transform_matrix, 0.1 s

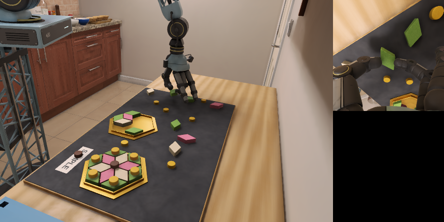R 688 -10 54, 1 0 -100, 59 -81 0, 25, tips 0 -27 158, 30 111 167, 0 22 160, -30 116 164. Camera 610 -1038 478, 4 89 -46, 100 -2 5
matrix: 0.810 0.587 0.006 0.688 0.587 -0.810 -0.001 -0.010 0.004 0.005 -1.000 0.054; gripper: 0.025; thumb: 0.000 -0.027 0.158; index: 0.030 0.111 0.167; middle: 0.000 0.022 0.160; ring: -0.030 0.116 0.164

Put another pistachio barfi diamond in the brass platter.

matrix: 0.911 0.413 0.006 0.667 0.413 -0.911 -0.003 -0.039 0.004 0.005 -1.000 0.065; gripper: 0.011; thumb: 0.000 -0.025 0.157; index: 0.030 0.111 0.168; middle: 0.000 0.020 0.159; ring: -0.030 0.115 0.165
